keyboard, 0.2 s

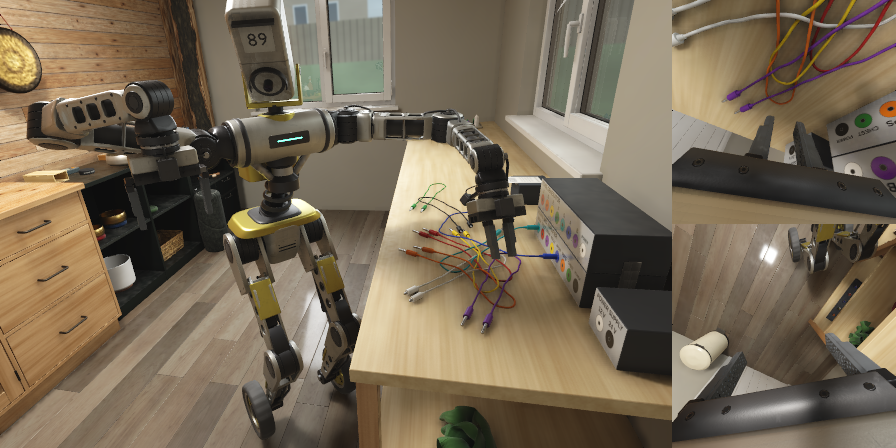R -320 247 684, 0 100 0, 85 0 53, 110. L 340 404 752, 9 89 -45, 98 0 20, 28. Base. Camera 507, -2 38 92, 100 6 0

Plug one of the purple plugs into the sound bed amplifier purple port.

L> a38 f7 s29 e19
